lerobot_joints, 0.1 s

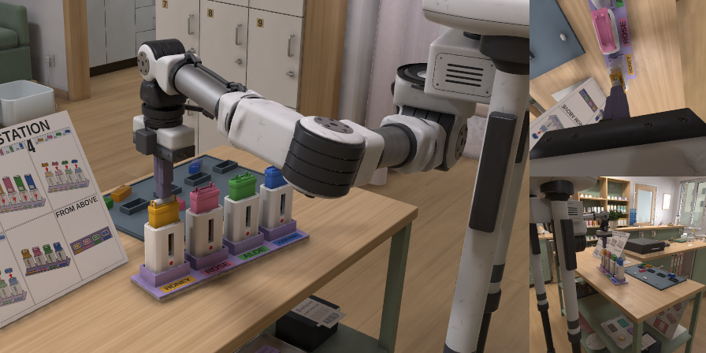R joints -85 99 79 113 -103 -96 83, 634 205 181, 0 0 -100, -93 38 0, 0. Torso joints 663. Base. Camera 18 1185 702, 37 -84 -39, -91 -42 5
{"j1.pos": -85.1, "j2.pos": 99.5, "j3.pos": 79.2, "j4.pos": 112.9, "j5.pos": -102.9, "j6.pos": -95.9, "j7.pos": 82.7, "grip.pos": 0, "t1.pos": 662.7, "forward.pos": 0.0, "left.pos": 0.0, "turn_left.pos": 0.0}

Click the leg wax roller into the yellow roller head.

{"j1.pos": -83.9, "j2.pos": 101.7, "j3.pos": 76.9, "j4.pos": 112.2, "j5.pos": -105.8, "j6.pos": -97.4, "j7.pos": 80.8, "grip.pos": 0, "t1.pos": 662.4, "forward.pos": -0.1, "left.pos": 0.0, "turn_left.pos": 0.0}
